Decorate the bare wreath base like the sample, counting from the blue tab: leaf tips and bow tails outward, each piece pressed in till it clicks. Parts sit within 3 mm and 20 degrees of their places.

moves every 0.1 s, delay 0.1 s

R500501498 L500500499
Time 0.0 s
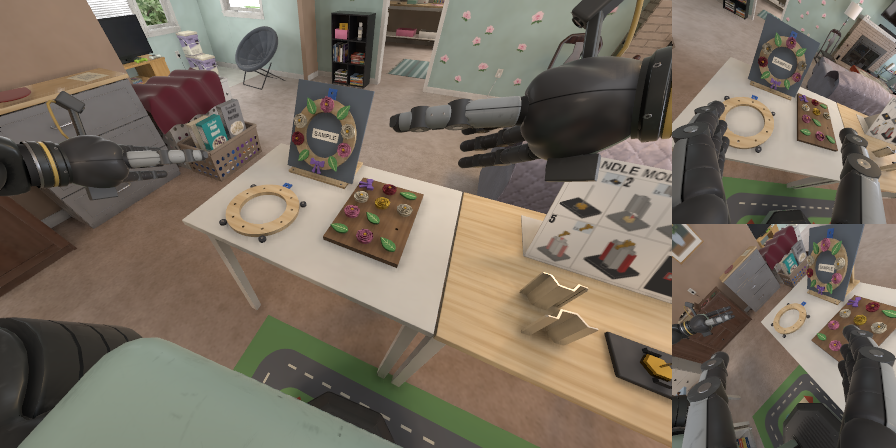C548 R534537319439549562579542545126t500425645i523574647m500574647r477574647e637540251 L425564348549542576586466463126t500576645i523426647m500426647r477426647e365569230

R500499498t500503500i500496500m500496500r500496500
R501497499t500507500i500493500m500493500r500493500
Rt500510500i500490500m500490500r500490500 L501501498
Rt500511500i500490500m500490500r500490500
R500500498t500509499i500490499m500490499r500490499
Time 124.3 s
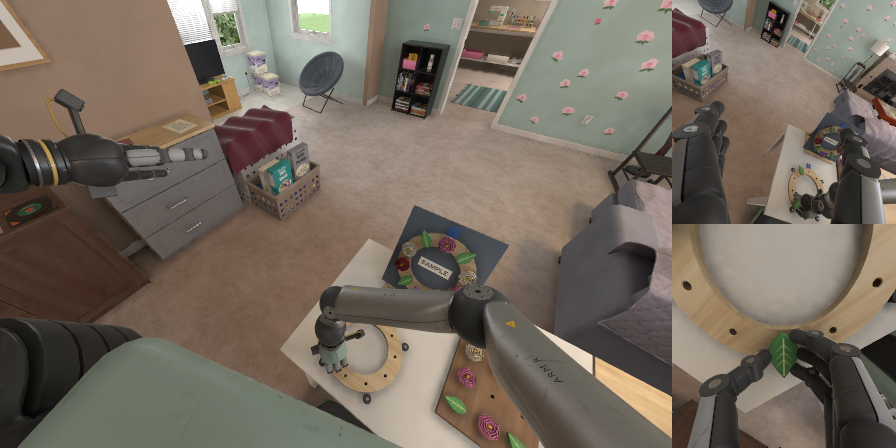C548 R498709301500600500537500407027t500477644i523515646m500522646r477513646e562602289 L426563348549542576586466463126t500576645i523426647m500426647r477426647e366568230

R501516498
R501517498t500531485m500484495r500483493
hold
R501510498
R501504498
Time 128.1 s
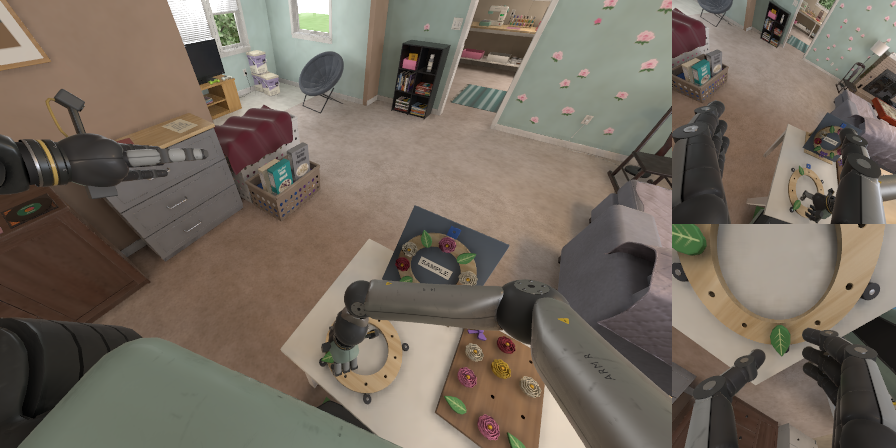C548 R505695299485599504531508405042t500469645i523529647m500529646r477530647e580598289 L426563347549542576586466463126t500576645i523426647m500426647r477426647e366568230

R554500479502516513500e579497455
R557501478501518509500
R557501478500519504500
R556501478499519500500
R557501479498519496500
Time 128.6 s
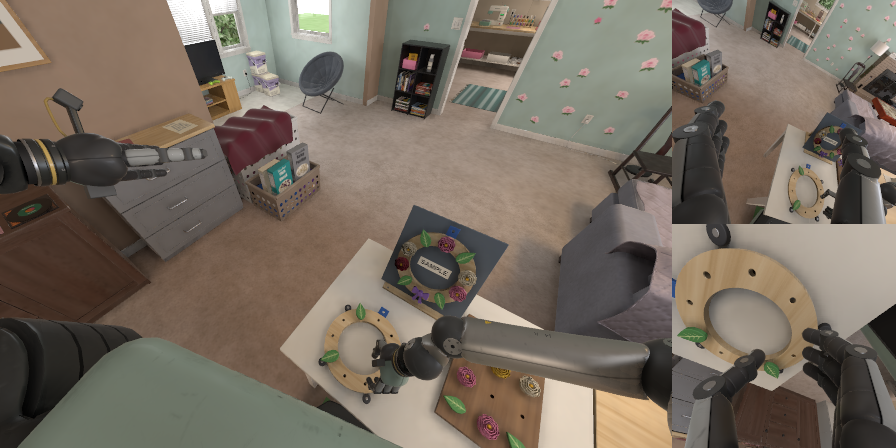C548 R533694289473595513498513401042t500469645i523529647m500529646r477530647e618596266 L425563348549542576586466463126t500576645i523426647m500426647r477426647e365569231

R557502479497519495500
R557502479497520495500e527482464
R557501479496520494500
R557501480494519493500
R554501481492518493500
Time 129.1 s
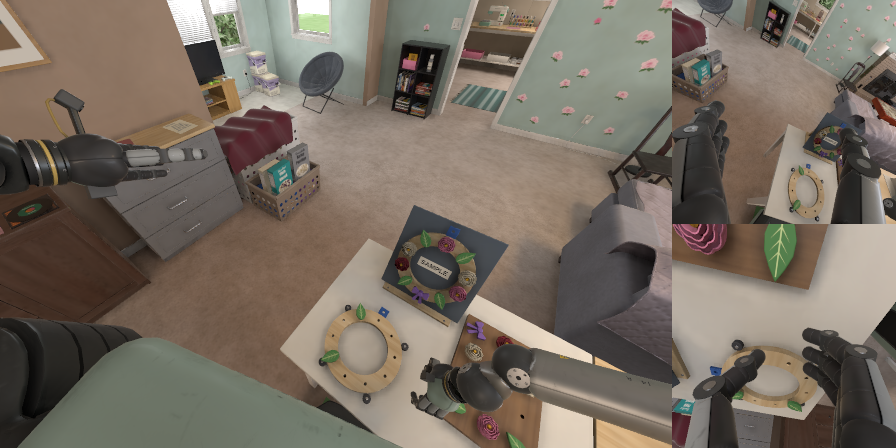C548 R565694279488598514463509408042t500469645i523530647m500529646r477530647e635589245 L425563348549542576586466463126t500576645i523426647m500426647r477426647e365569231

R549501483491517494500
R538502487492513495500
R525505492493508496500
R513507495494505497500
R505510498
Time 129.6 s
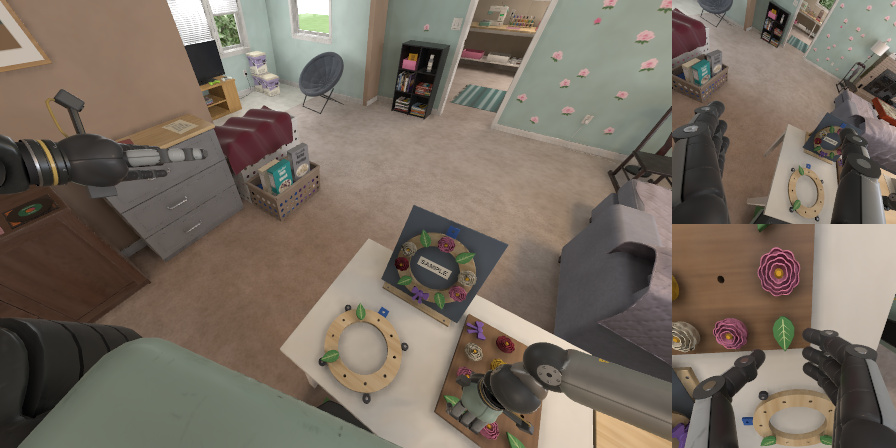C548 R585696272499600502442501418042t500469645i523530647m500529646r477530647e639583237 L425563348549542576586466463126t500576645i523426647m500426647r477426647e365569231

R501510499
R500509498
R500506499
R500504499
R500503499
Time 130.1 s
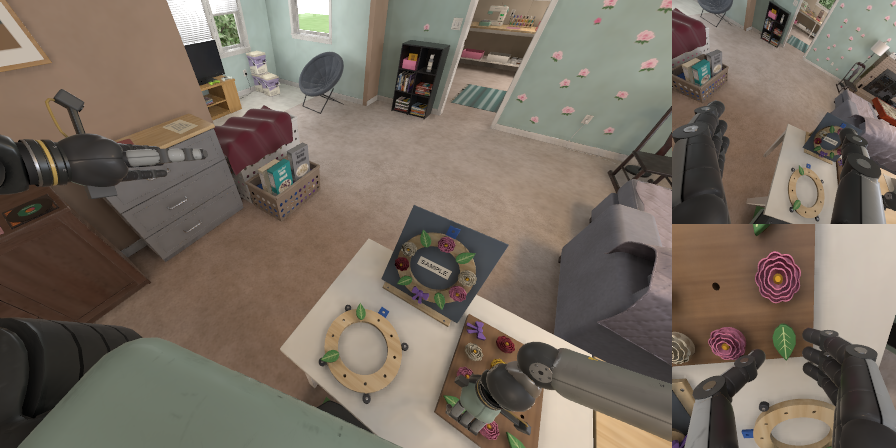C548 R586699272500600500441500419042t500469645i523530647m500529646r477530647e638585238 L425563348549542576586466463126t500576645i523426647m500426647r477426647e365569231

hold
hold
hold
R500509499e498501505
R500517499499499500500
R500518499
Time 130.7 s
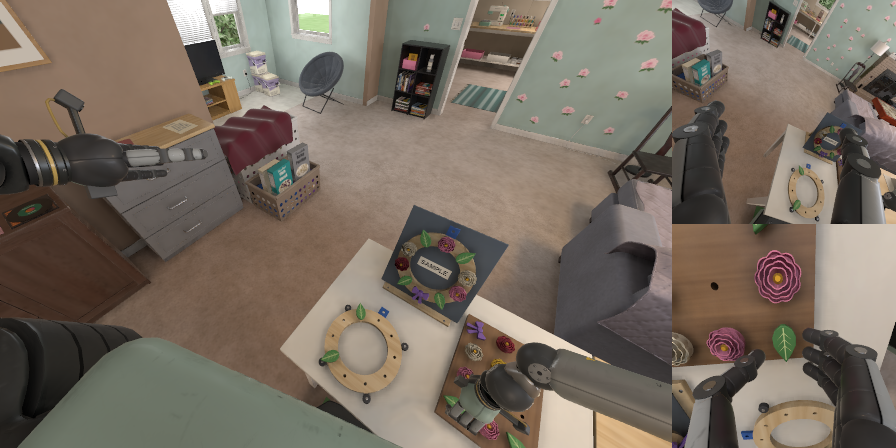C548 R586701272500600500441500419042t500469645i523530647m500529646r477530647e638586239 L425563348549542576586466463126t500576645i523426647m500426647r477426647e365569231

R500516499
R500512499
R499507499
R500504499
hold
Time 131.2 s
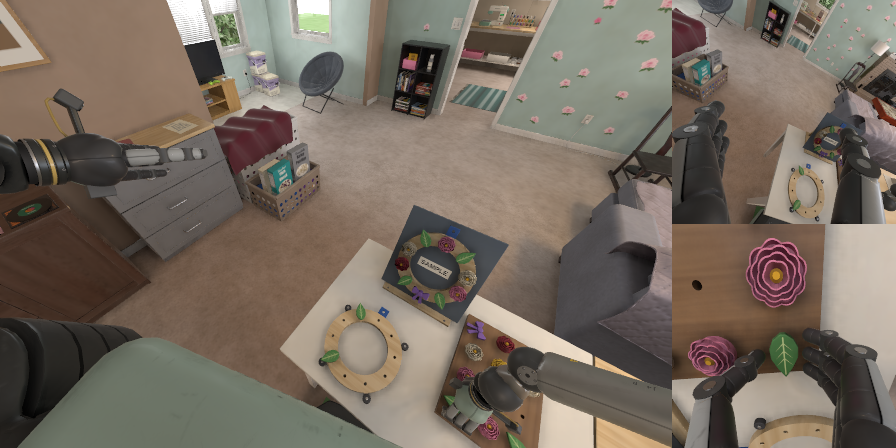C548 R586708272500600499442499418042t500469645i523530647m500529646r477530647e636589241 L425563348549542576586466463126t500576645i523426647m500426647r477426647e365568231

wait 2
Rt500504500i500496500m500497500r500496500
Rt500505500i500495500m500496500r500495500
Rt500505500i500495500m500496500r500495500
R500501499t500505500i500495500m500496500r500495500
Rt500505500i500495500m500496500r500495500
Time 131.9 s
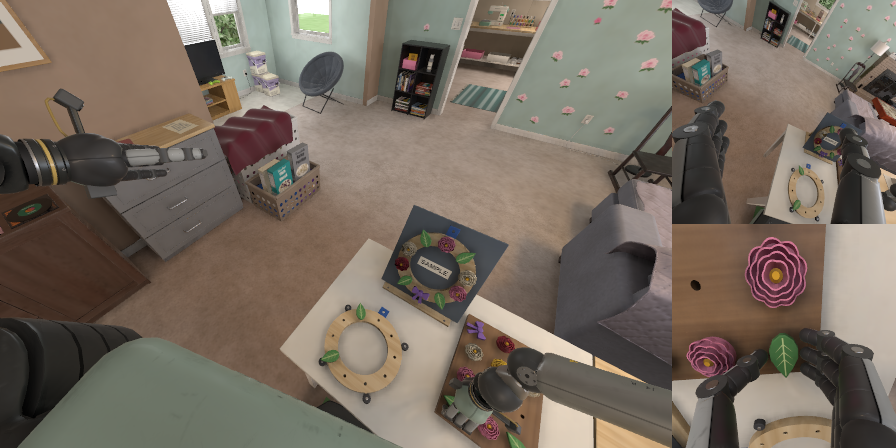C548 R586708272500600499442500418035t500473645i523525647m500526646r477525647e636589241 L425563348549542576586466463126t500576645i523426647m500426647r477426647e365568231

Rt500505500i500495500m500496500r500495500
Rt500500499i500495500m500501500r500495500
Rt500499500i500495500r500495500
Ri500495500r500495500
Ri500494500r500495500
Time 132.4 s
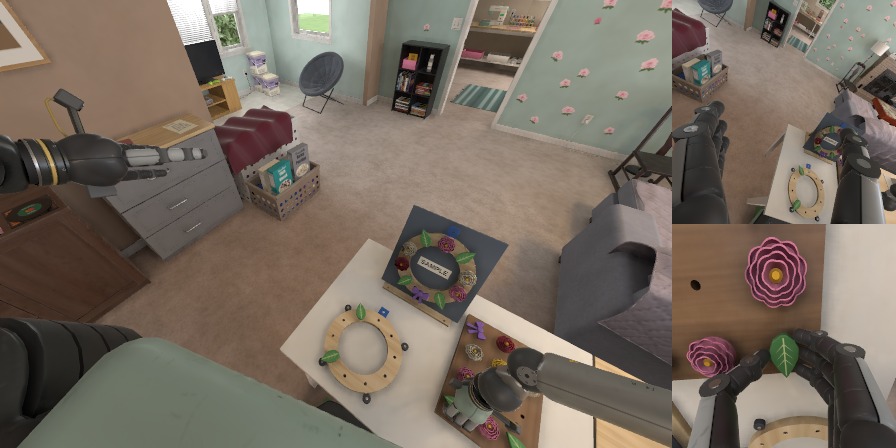C548 R586708272500600499442500418032t500475645i523519647m500525647r477518647e636589241 L425563348549542576586466463126t500576645i523426647m500426647r477426647e365568231

Ri500499500r500494500
Rt500507498i500497499m500497500r500497499
Rt500521492i500491496m500490497r500492496
Rt500531487i500485494m500485496r500487494
Rt500523491i500488495m500489497r500488495
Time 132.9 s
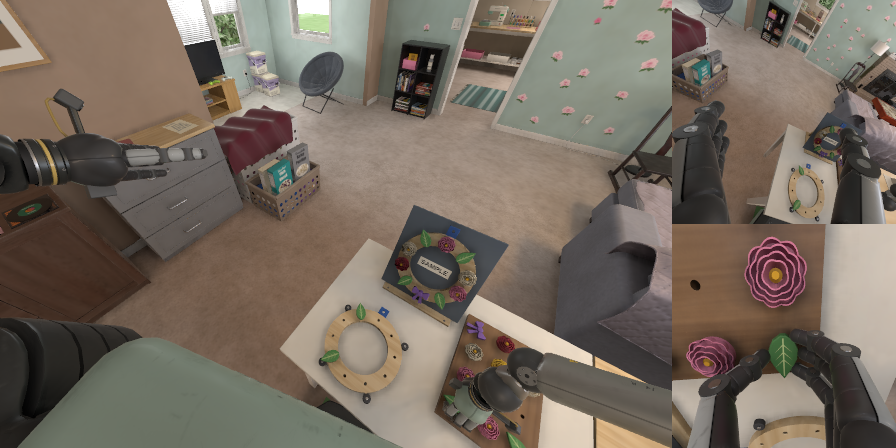C548 R586708272500600499442500418029t500476645i523515647m500523646r477515647e636589241 L425563348549542576586466463126t500576645i523426647m500426647r477426647e365568231

Rt500522491i500487495m500488497r500487495
R500498499t500522491m500487496r500486495
R500492499t500523490i500486495
R500484499501500501500t500524490
R500478499502500501500m500486496r500485494
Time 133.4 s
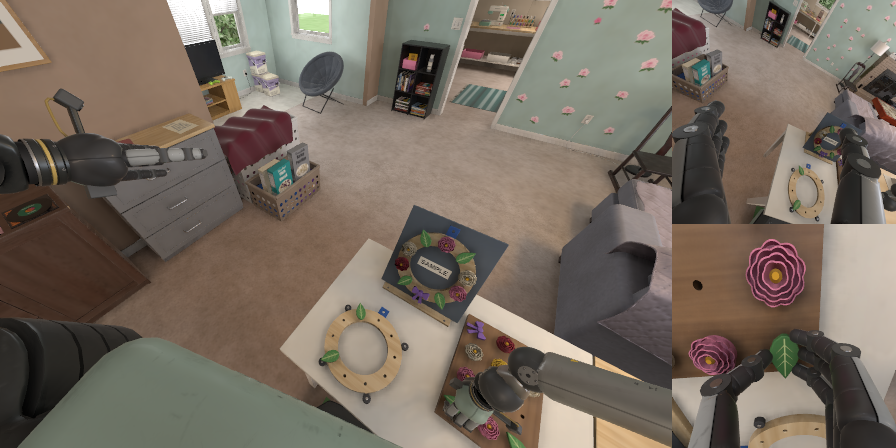C548 R586706272500600499442500418028t500478644i523515646m500523646r477515647e636589241 L425563348549542576586466463126t500576645i523426647m500426647r477426647e365568231

R500476499503499502500t500525489i500486494
R497478500504496504500i500485494
R491485501505490506500t500526488m500485495r500484493
R484493502507484507500
R479499502507478506500t500527487m500484495
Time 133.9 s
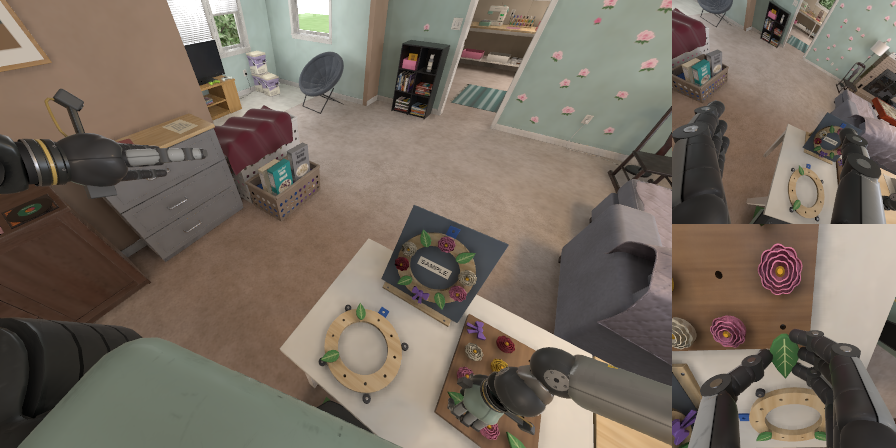C548 R584695272494600505448501414028t500478644i523515646m500523646r477515647e641582234 L425563348549542576586466463126t500576645i523426647m500426647r477426647e365569231

R475501503506473504500t500529486i500483493r500483493e498500507
R473501504505471502500m500483495
R472501505504471501500t500530485m500483494r500482492
R471501505503471500500
R472501505503471499500
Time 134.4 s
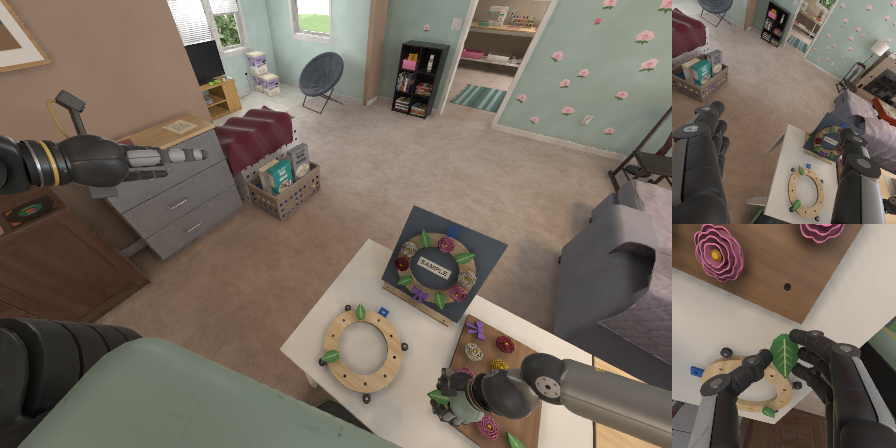C548 R570695275484598509494508401027t500478644i523515646m500523646r477515646e639584238 L425563348549542576586466463126t500576645i523426647m500426647r477426647e365569231

R473501504503472499500
R473501504503472500500e486503530
R472501504503472501500e484502531
R472501505504472501500
R473501505504472501500
